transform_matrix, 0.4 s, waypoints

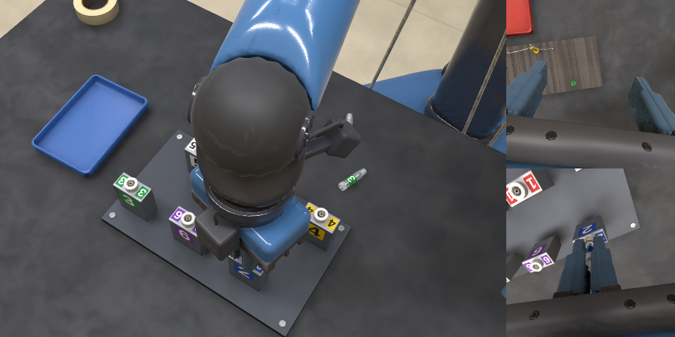R 672 28 85, 0 0 -100, 6 100 0, 9. L 556 282 139, 51 -3 -86, -12 -99 -4, 94. Camera 823 169 595, -37 -34 -86, -69 73 1
right matrix: -0.998 0.061 0.000 0.672 0.061 0.998 -0.005 0.028 0.000 -0.005 -1.000 0.085; gripper: 0.009
left matrix: 0.850 -0.115 0.514 0.556 -0.118 -0.993 -0.027 0.282 0.513 -0.038 -0.857 0.139; gripper: 0.094

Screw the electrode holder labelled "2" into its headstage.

right matrix: -0.998 0.060 -0.001 0.672 0.060 0.998 -0.005 0.028 0.001 -0.005 -1.000 0.084; gripper: 0.017
left matrix: 0.850 -0.115 0.514 0.556 -0.118 -0.993 -0.027 0.282 0.514 -0.038 -0.857 0.139
